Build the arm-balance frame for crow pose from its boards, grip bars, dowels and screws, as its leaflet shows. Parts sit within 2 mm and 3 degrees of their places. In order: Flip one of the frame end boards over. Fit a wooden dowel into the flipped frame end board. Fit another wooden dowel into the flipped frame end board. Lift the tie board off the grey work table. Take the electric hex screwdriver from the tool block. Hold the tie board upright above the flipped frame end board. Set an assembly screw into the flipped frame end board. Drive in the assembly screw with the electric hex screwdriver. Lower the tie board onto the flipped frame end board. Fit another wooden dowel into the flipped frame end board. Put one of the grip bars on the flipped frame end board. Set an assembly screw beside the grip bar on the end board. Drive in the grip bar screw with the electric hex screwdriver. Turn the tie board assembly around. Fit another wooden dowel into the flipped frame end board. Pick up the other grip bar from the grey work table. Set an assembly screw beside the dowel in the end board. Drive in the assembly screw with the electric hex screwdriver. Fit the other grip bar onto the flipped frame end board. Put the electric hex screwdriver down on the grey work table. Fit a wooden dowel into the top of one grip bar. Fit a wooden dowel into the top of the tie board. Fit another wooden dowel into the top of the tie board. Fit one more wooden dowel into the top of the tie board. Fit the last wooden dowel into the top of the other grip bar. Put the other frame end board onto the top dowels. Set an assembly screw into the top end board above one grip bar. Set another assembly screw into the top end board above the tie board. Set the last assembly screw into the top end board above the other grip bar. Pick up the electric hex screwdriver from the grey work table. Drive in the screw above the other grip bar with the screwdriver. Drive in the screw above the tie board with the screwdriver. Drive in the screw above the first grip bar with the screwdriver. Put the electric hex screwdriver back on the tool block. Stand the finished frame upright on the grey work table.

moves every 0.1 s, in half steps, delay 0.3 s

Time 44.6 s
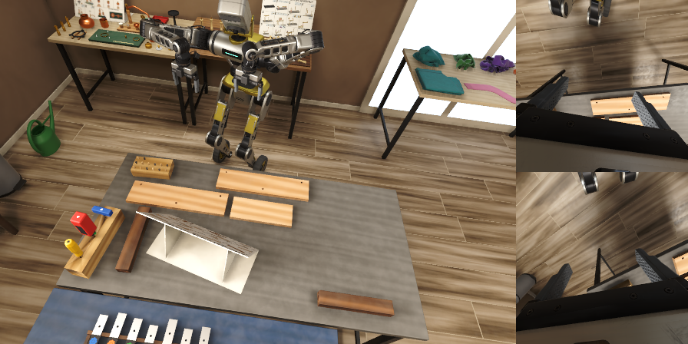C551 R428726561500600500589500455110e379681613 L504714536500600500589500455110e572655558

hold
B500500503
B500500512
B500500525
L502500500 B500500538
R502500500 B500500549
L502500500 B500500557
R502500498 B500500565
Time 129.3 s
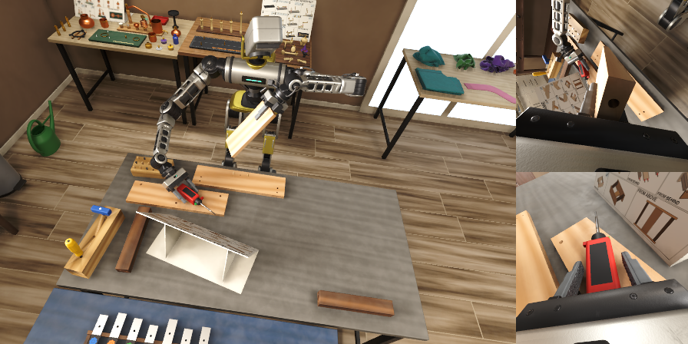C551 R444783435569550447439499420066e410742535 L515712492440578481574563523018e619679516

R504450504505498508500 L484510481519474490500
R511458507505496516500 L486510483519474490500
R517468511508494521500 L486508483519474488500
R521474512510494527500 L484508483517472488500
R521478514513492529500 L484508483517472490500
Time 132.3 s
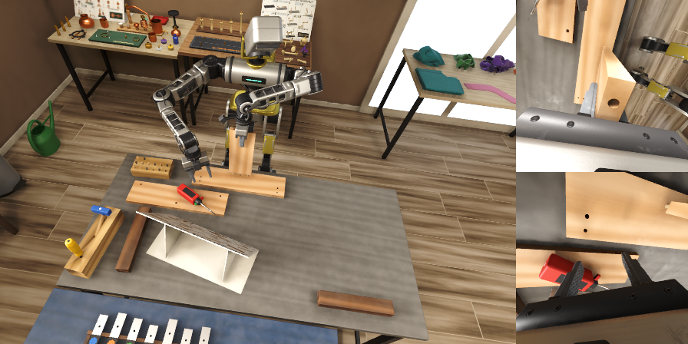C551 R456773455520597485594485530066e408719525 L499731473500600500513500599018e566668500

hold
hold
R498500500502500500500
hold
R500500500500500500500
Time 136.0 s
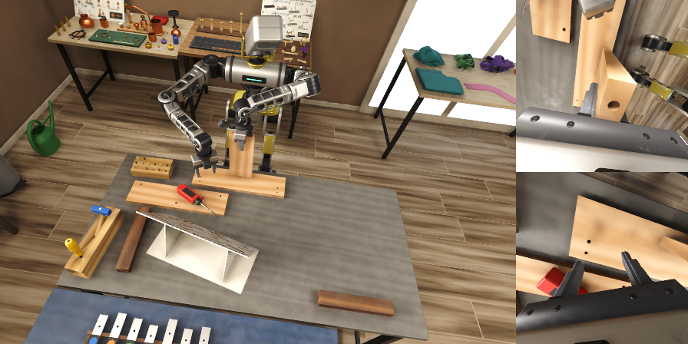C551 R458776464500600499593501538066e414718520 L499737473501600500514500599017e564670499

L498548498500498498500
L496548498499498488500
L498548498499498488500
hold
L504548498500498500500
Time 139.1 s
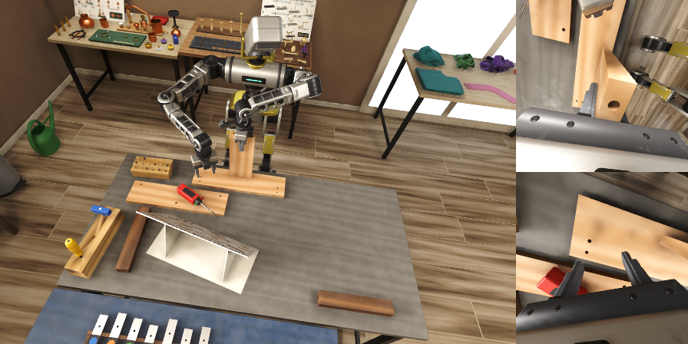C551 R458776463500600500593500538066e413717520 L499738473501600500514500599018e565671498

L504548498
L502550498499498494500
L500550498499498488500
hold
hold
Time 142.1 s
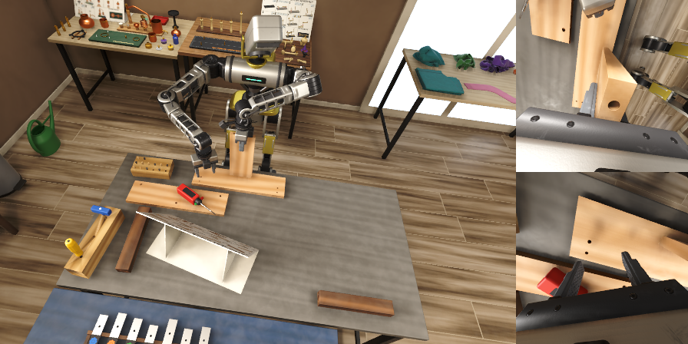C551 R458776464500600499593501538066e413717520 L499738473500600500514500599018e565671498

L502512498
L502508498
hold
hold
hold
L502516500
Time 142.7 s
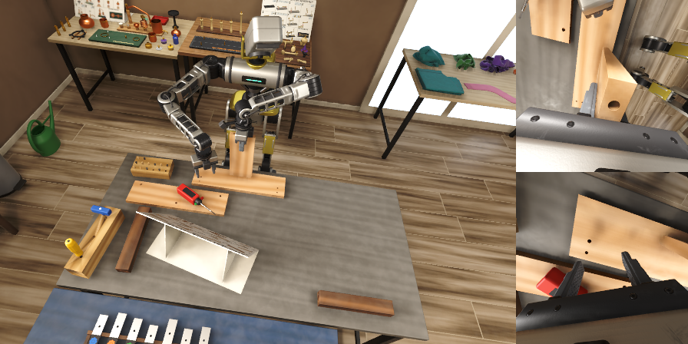C551 R458776463500600500593500538066e413718520 L499738473500600500514500599018e565671498

L502524500
L502532498
L502540498
L502548500
L502554500
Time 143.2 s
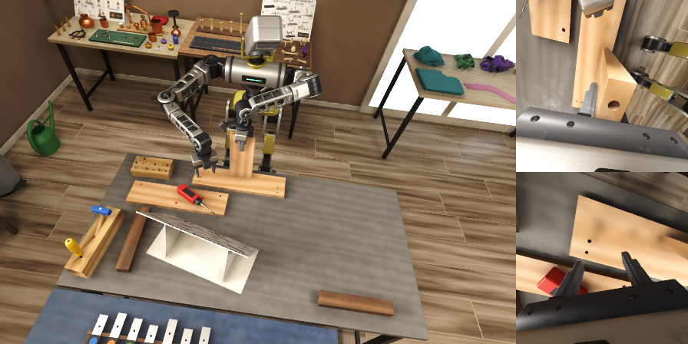C551 R458776463500600500593501538066e413717520 L499738473500600500514500599018e565671498

L502556498499498494500
L500558498497498488500
hold
hold
L497504494500500500500
hold
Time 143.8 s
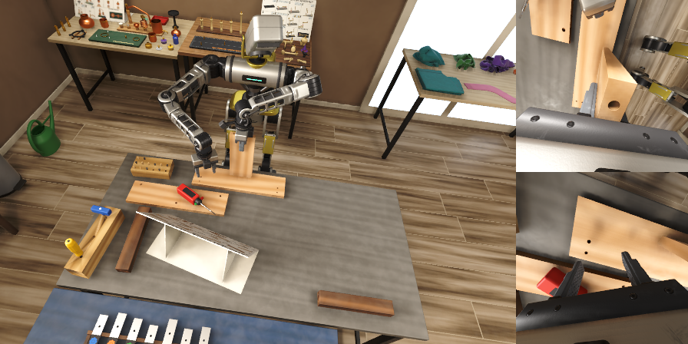C551 R458776464499600499593501538066e414717520 L499738473500600500514500599018e565671498

L496504496500500500500
hold
hold
R457496512500514500460
R416488523500526500460
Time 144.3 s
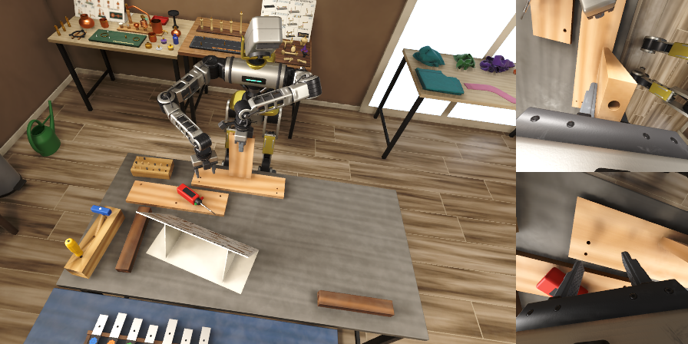C551 R458776463500600500593500538066e413718520 L499738472500600500514500599018e565672498

R400484527500530500472
R402484527500530500500
R402484527500532500500
R402484527502532500500e457482554
R402484527502530500500
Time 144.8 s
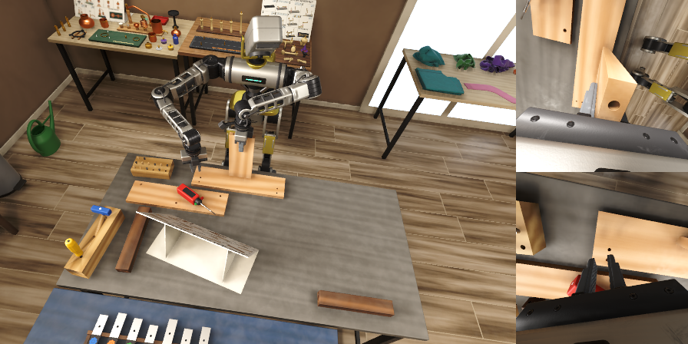C551 R444773467500600500597501523020e404716528 L499738472500600500514500599018e565671498

R404488526500530500500
R424508521500524500500
R449526515500516500500
R474522506
R490508501500502500500
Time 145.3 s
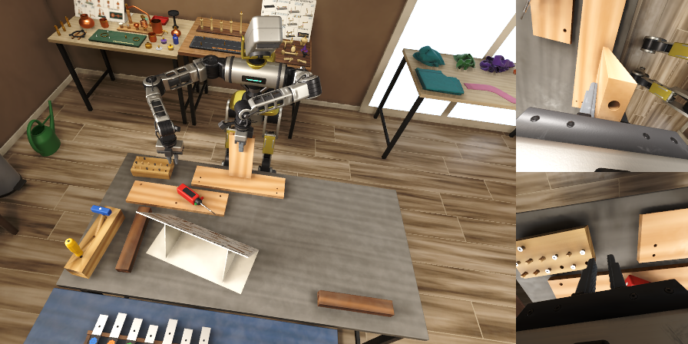C551 R417769475500600500600500494020e393713543 L499738472500600500514500599018e565671498

hold
hold
hold
hold
R502502500
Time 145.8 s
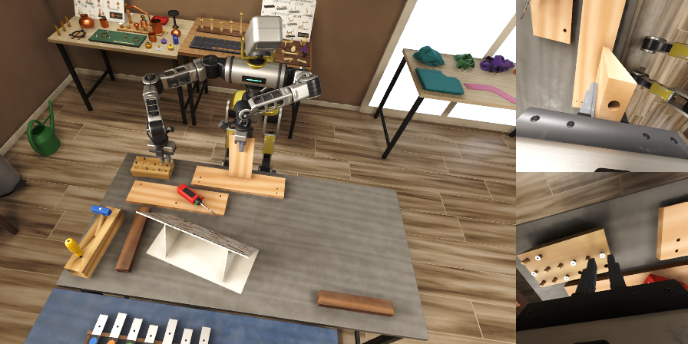C551 R410772477500600500599500487020e391714546 L499738472500600500514500599018e565671498

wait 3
R502516500
R502530500
R500534500
R498530500
R500518500
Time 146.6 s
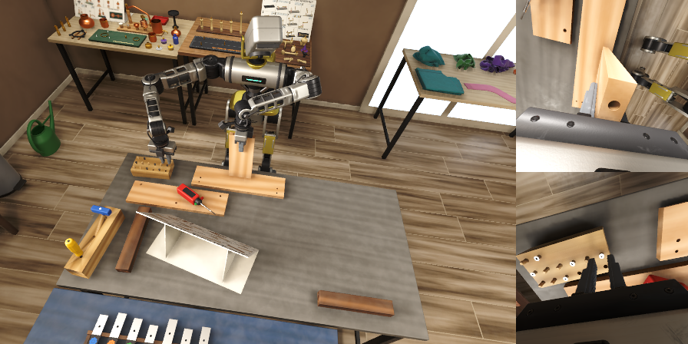C551 R410774477500600500599500487020e391714546 L499738472500600500514500599018e565671498

R500506500
hold
hold
hold
R500500500500500500480 L512492499503500506500
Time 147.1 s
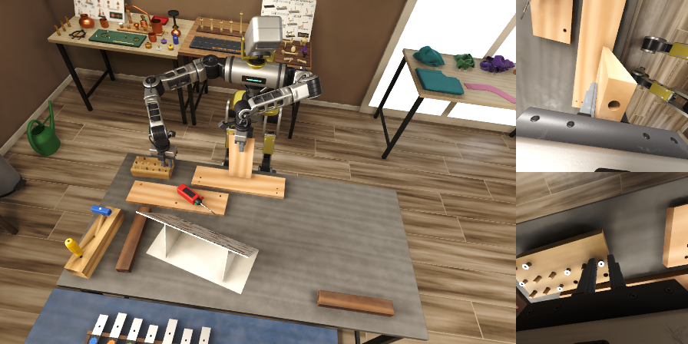C551 R410780477500600500599500487020e392716546 L499738472500600500514500599018e565671498

R500496500 L526478498503500514500
R502476500 L550456494504500528500
R502456500 L565440490505500538500
R500446500 L577438489506498542500e633508526
R500446500 L581444487506498542500e628518535
R502444500 L585452487505498540500
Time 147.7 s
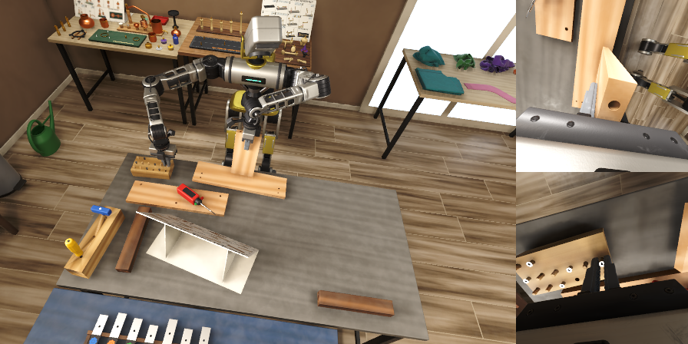C551 R410776477500600500599500487009e391716546 L506733471490599502515500599018e575671499

R510444499502500498500 L589458488505498540500
R528456498501500488500 L593466488505498540500
R550470496498500478500e500492500 L593472488505498540500
R570482494495500470500e500496500 L595482488505498540500
R582488495495500466500 L597488487505498540500
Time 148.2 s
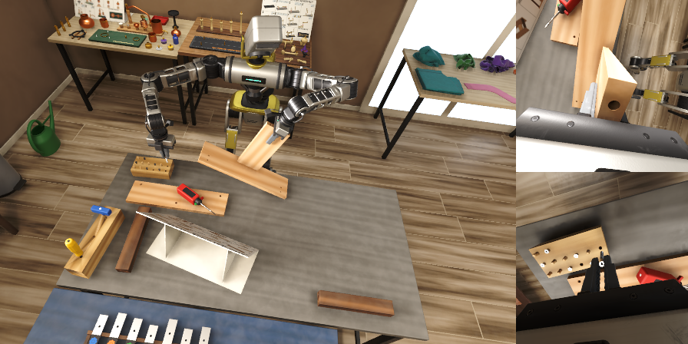C551 R412761477502600500599498487009e391711546 L529719468456590507515500599018e607677508

R586492494495500464500 L597496485505498540500
R584492493495500462500 L595504486507498538500
R584490493495500462500 L595512488507498538500
R584488495497500464500 L595520488505498538500e525534530
R584488495497500464500 L593528488507498538500e516528521
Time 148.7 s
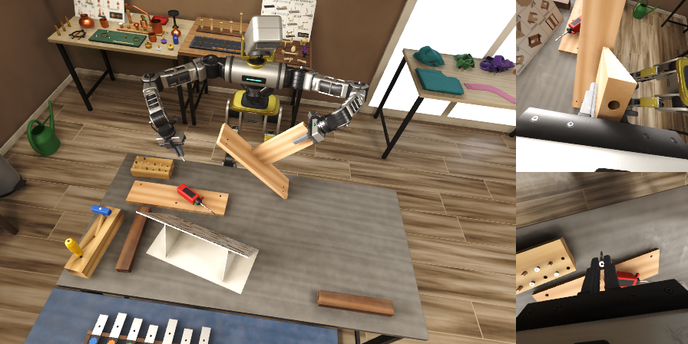C551 R432757475531595496594469487009e391712545 L555714465429569511515501599018e626691520

R582490493495500464500 L589534488507498538500
R582488493495500462500 L585542488507498536500
R582488495495500462500e506520497 L581546489507498536500
R580488495495500464500 L561542491504500528500
R580486495495500464500 L540534495504500520500
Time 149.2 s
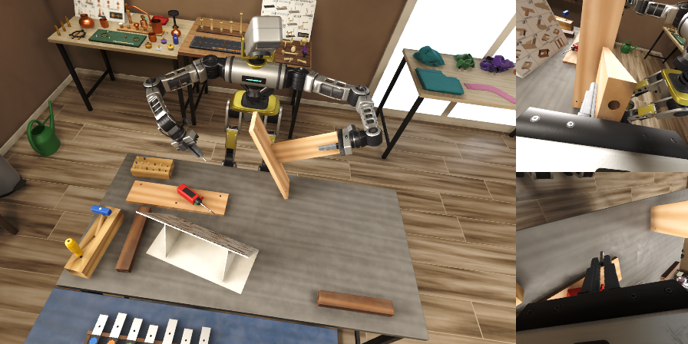C551 R455754473561579492578439490009e393717544 L582718461409540513514501599018e632699526

R578486493495500464500 L516522499
R578486493495500464500 L498514500
R578484495495500462500
R578484495495500462500
R578486495495500464500e531544485
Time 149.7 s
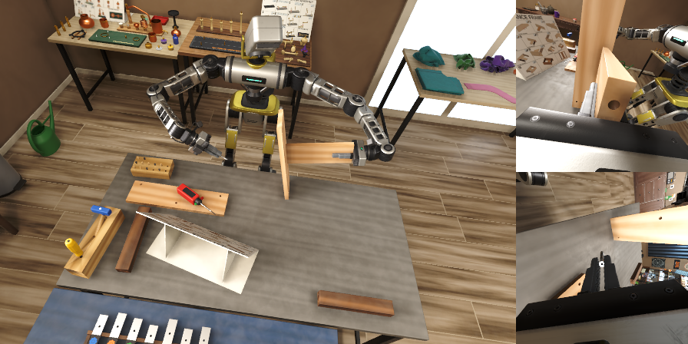C551 R477750472584553489553415493009e396725542 L596725459403521512513500599018e629709522

R578486493495500464500e535546485
R576484495497500464500
R576484495497500464500
R574484494495502464500
R574484494495502464500
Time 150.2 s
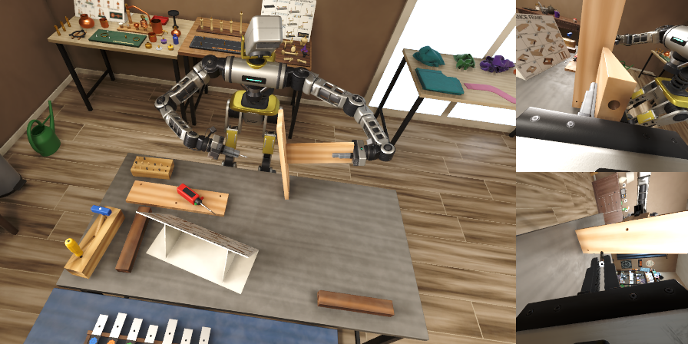C551 R498746470597521488521402498009e404737538 L596725459403521512512500599018e629709522

R574484496495500464500
R574484496495500466500
R568486494498500478500e565530488
R560488495499500490500e547508482
R536492495500500496500e525502486
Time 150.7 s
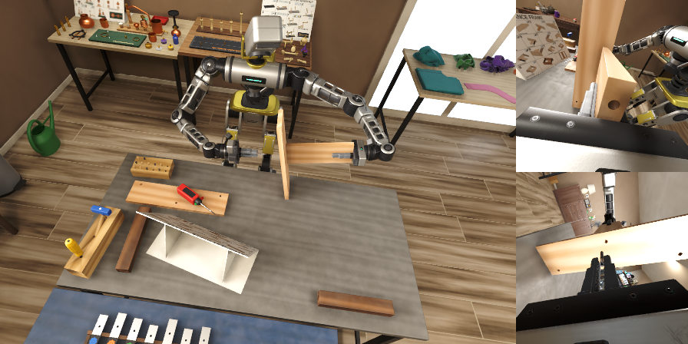C551 R519742469598487487487401502009e421754535 L596725459403521512512500599018e629709522

R512498499
hold
hold
hold
R508500495
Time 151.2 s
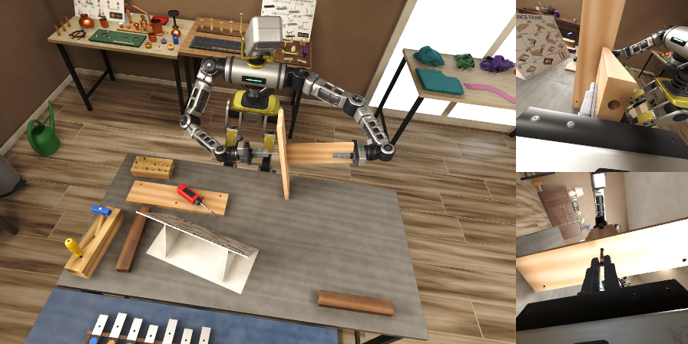C551 R529739468597479487480402503009e432758532 L596725459403521512512500599018e629710522

R515500493500500498500
R520500494
R520500494
R520498494
R518496494
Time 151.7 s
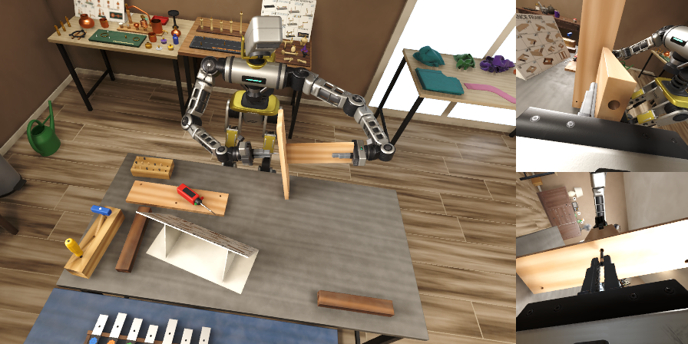C551 R532739467597479488479402503009e434758531 L596725459403521512512500599018e629710522

R518496496
R518496498
R522496498 L490508501500504498500
R526494498498500500500
R514498499
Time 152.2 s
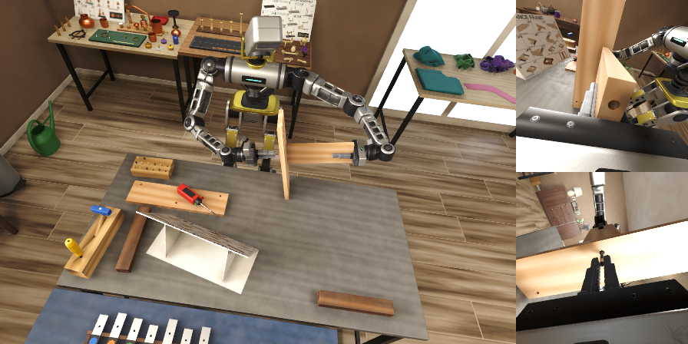C551 R536739466597478487479402503009e438758529 L596725459403520512512500599018e629710522

R502500500
hold
hold
R502500500500500500540
R502500500500500500540
R502502500500500500540
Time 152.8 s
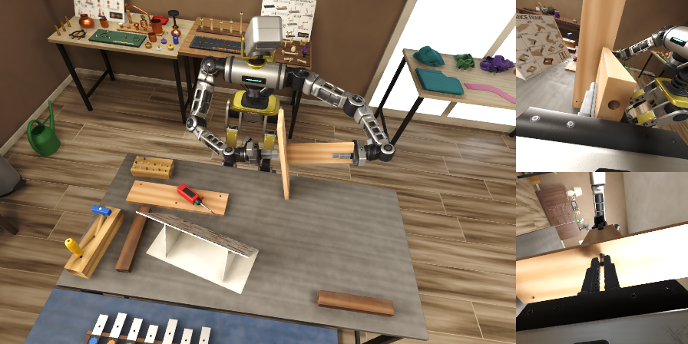C551 R539738466597478488479402504009e441758528 L596725459403520512512500599018e629710522

R500502500502500500518
hold
R498500500
R484504501
R462508503
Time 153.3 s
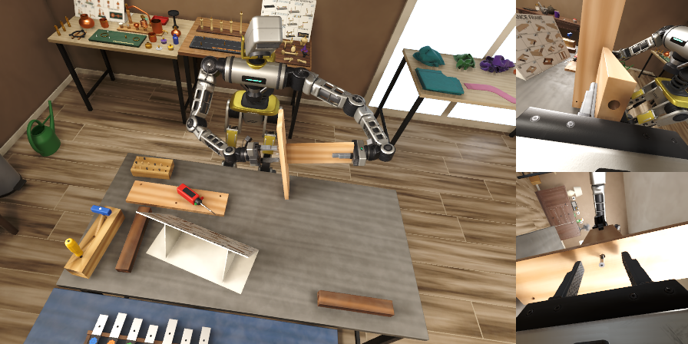C551 R540738466597478487479402503066e441758528 L596725459403521512513500599018e629710522

R456510504
R470506503
R472508496508502501500
R457514486522504502500
R442518479533506505500
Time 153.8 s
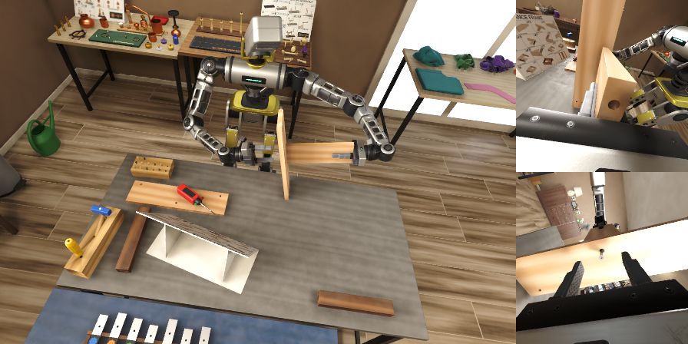C551 R533739467597479487479402503066e437758530 L596725459403521512513500599018e629710522

R438520477537508505500
R438520477537508505500
R438520477537508505500
R438518477537508505500
R440520477537508507500
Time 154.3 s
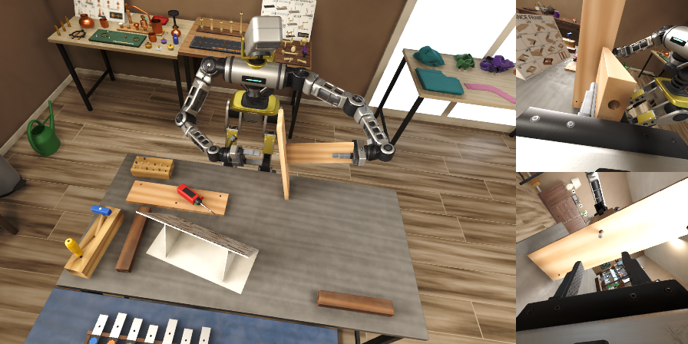C551 R519744462596486478481404479066e427756533 L596725459403521512513500599018e629710522

R438520477537508507500e467478511
R438520479537510505500
R438524479537510505500
R438522479535510505500
R438520479534510503500
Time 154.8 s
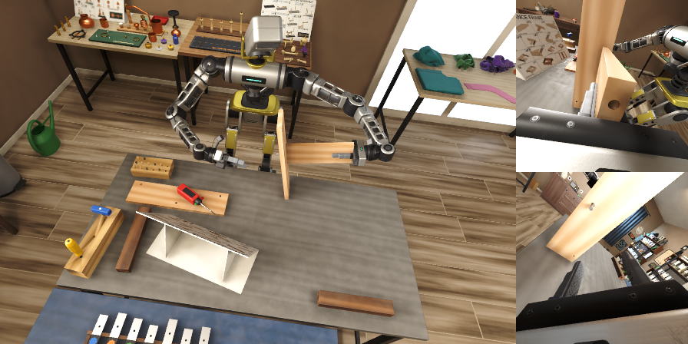C551 R502749456595501468483416449066e415749536 L596725459403521512513500599018e629710522

R436520480534512503500
R436520478534514501500
R438520477534518499500
R438520479532518499500
R436520478532520499500
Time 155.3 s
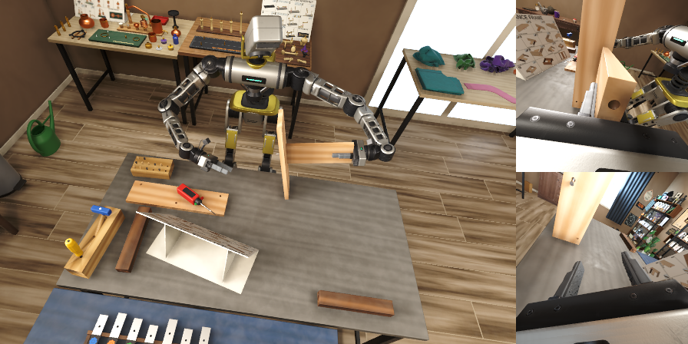C551 R485754451591516461479436426066e407742538 L596725459403521512513500599018e629709522

R436520478532520499500
R436520478530520499500e482468502
R436520480532522499500e484468499
R436520480532522499500e490474497
R436522480532520499500
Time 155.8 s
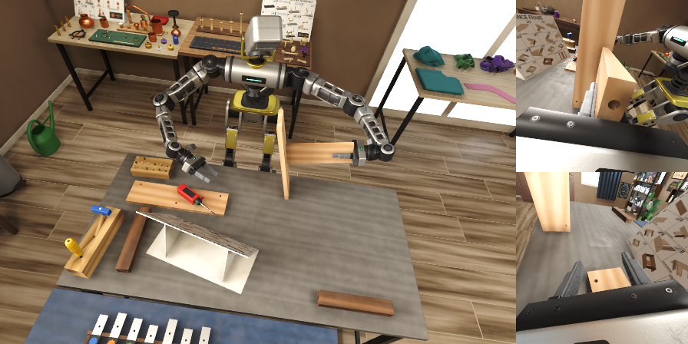C551 R468760445583528452464462415066e402735540 L596725459403521512513500599018e629709522

R436522480532520499500
R436520480532520499500
R436520482530522499500
R451516486524516500500
R477508492512508499500
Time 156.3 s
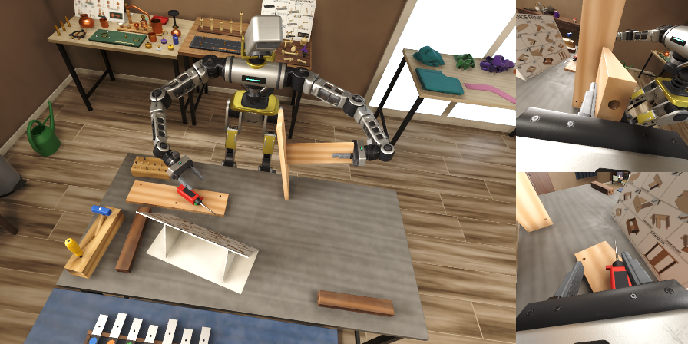C551 R450765440573543447446489416066e399728539 L596725459403521512513500599018e629709522

hold
hold
hold
hold
R500522498500500502500
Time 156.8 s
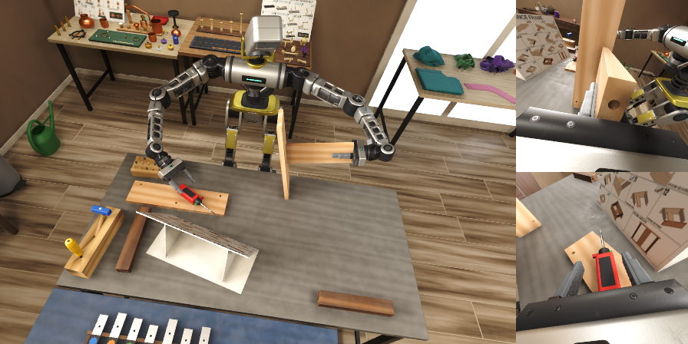C551 R442768437569550447438501421066e400726537 L596725459403521512513500599018e629709522

R502544496
R505550493500498502500
R507546493
R507544493
R508542495
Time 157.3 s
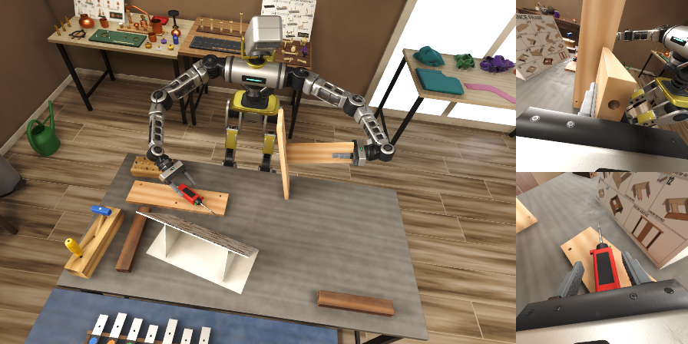C551 R442774437568550447439500421066e401728536 L596725459403521512513500599018e629709522

R506524495
hold
R500500500
hold
hold
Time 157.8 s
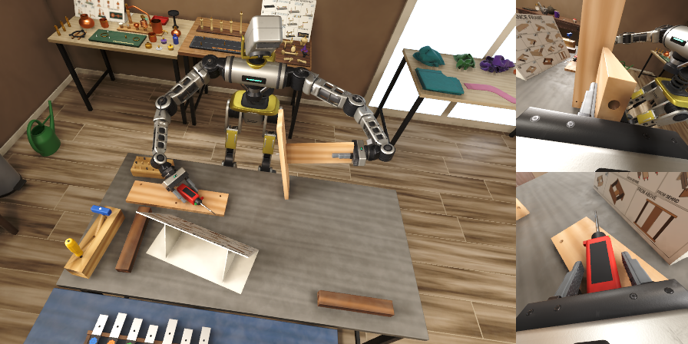C551 R444783435568551447439500421066e406734533 L596725459403521512513500599018e629709522

hold
R500500500500500500460
R500500500500500500460
R500500498500500500460
R500502500500500500460
hold
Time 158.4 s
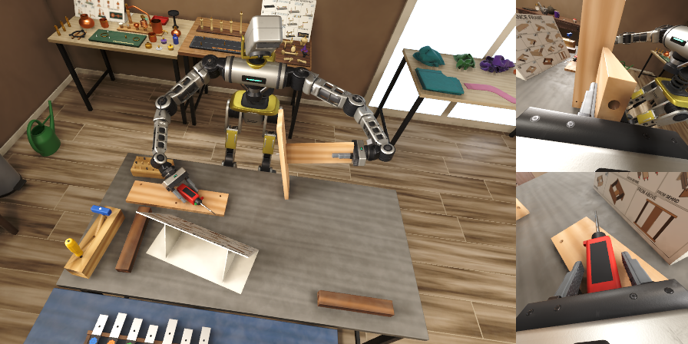C551 R444783435568551447439500421064e406734533 L596725459403521512513500599018e629709522

hold
R502488500e492488501
R504464502e484478501
R519444510498494496500e479474510
R539444529495488494500 L492508501
R560452543497482492500
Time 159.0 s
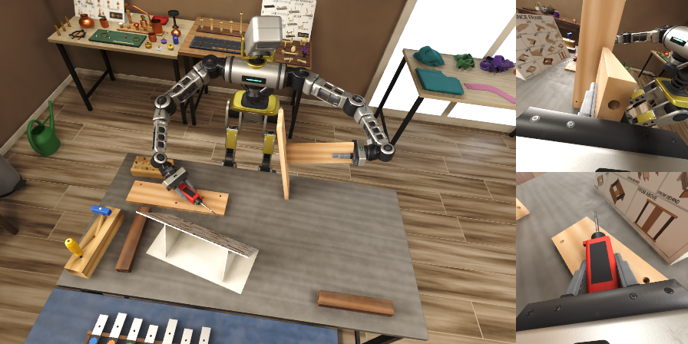C551 R444782435568551447439500421042e405733533 L596725459403521512513500599018e629710522

R573454550497478490500
R577456553495476490500
R577460557495476490500
R577458557495476488500
R577458555497474488500e498494500
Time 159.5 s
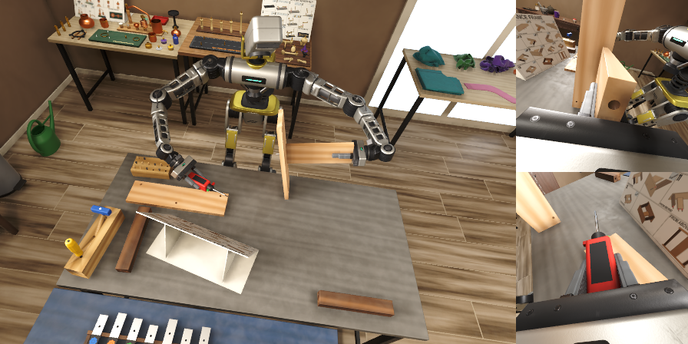C551 R458768445578545457451501413042e400728537 L596725459403520512513500599018e629710522

R577460555497474490500
R577460555495476490500
R575460556495478490500
R573460554497478490500
R568466540497482492500
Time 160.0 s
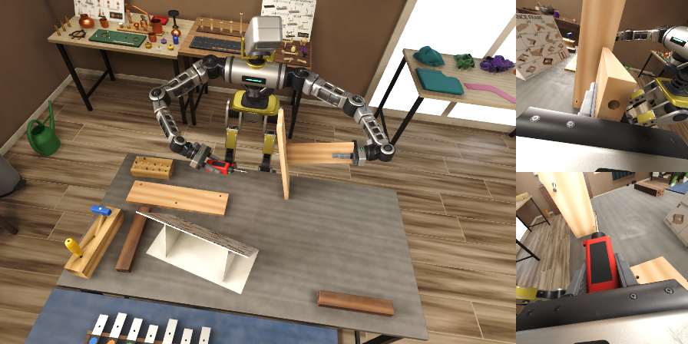C551 R480757461590537475473501404042e399727539 L596725459403520512513500599018e629710522

R560476521498490496500
R541486506500496498500
hold
R502498498
hold
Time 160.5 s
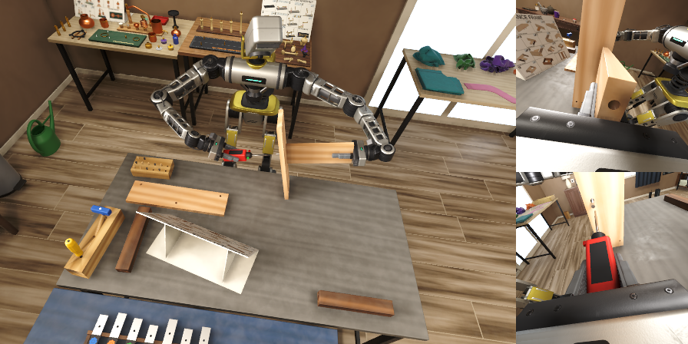C551 R498749471594531488487499401042e401728535 L596725459403520512513500599018e629710522

R500498500
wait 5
R508498499
R514496499
R514494499
R508496499
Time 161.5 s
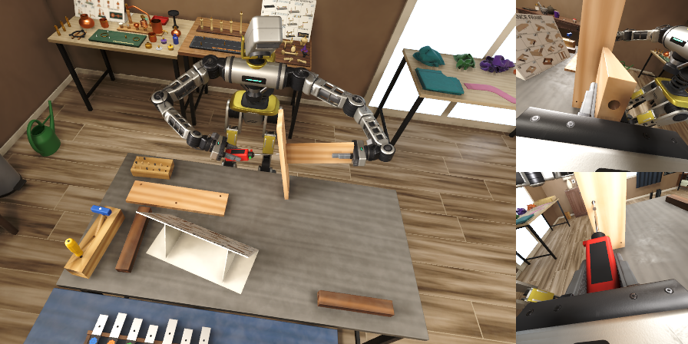C551 R499748471595530488487499401042e402728534 L596725459403520512513500599018e629710522

R504498500
R504498500
R508498499
R512498499
R514496499
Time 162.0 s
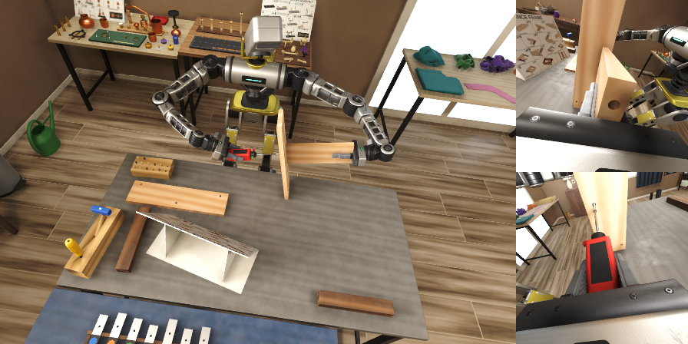C551 R502748471595530488487499401042e403727532 L596725459403520512513500599018e629710522

R514496499
R514496501
R516496501
hold
R516494501
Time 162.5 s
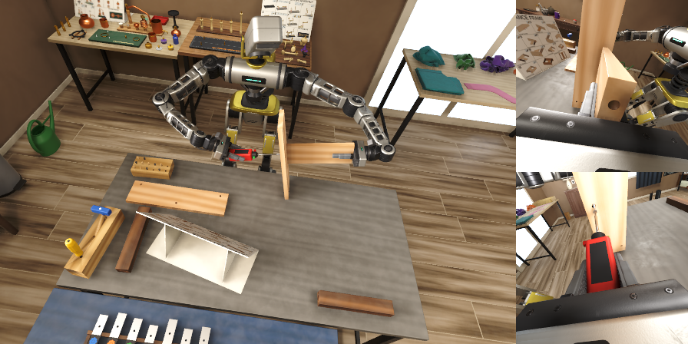C551 R503747470595530488487499401042e404727532 L596725459403520512512500599018e629710522

R516496501
R518496500
hold
R516496501
R516496501
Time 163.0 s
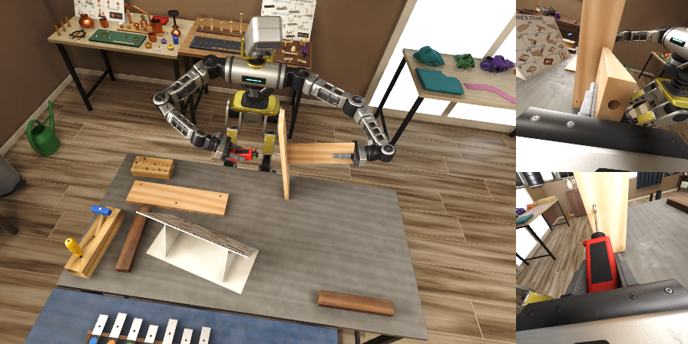C551 R504747470595530488488498401042e405727531 L596725459403520512512500599018e629710522

hold
hold
hold
hold
hold
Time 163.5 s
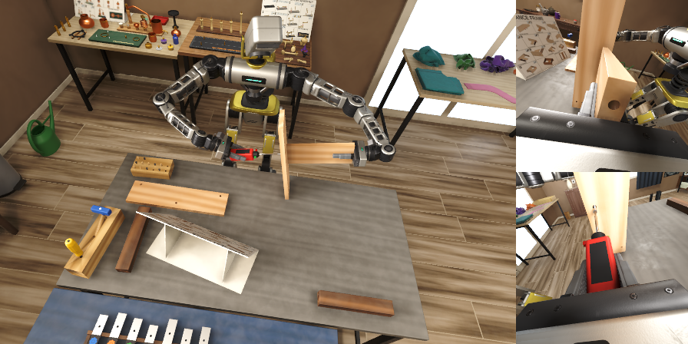C551 R505747470594530488488498401042e405727531 L596725459403520512512500599018e629710522

hold
R510498499
R510498499
R512498499
hold
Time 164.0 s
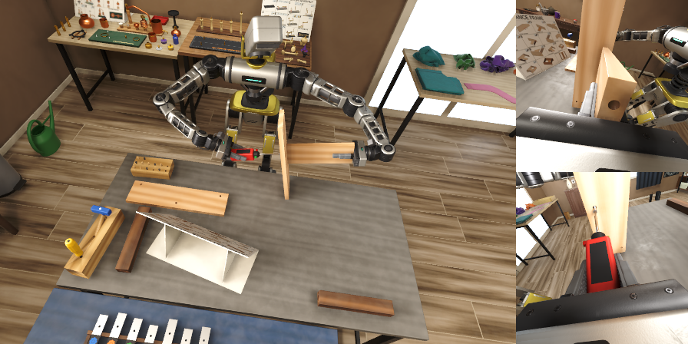C551 R505747470594530487487498401042e405727531 L596725459403520512512500599018e629710522

R512496501
R512496501
R514496499
hold
R514496501
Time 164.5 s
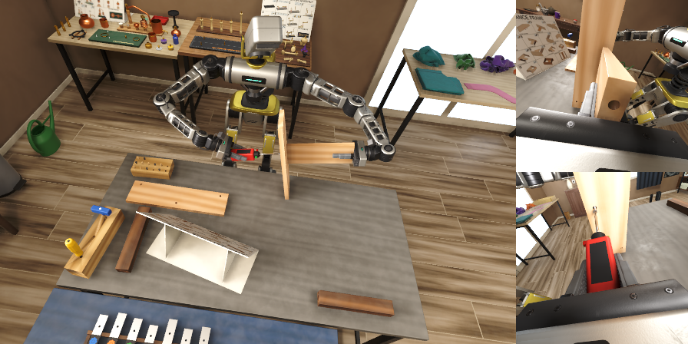C551 R506747470594530487488497401042e405727530 L596725459403520512512500599018e629710522

R514496501
R516496501
Re507492489
R516496501
R516496501
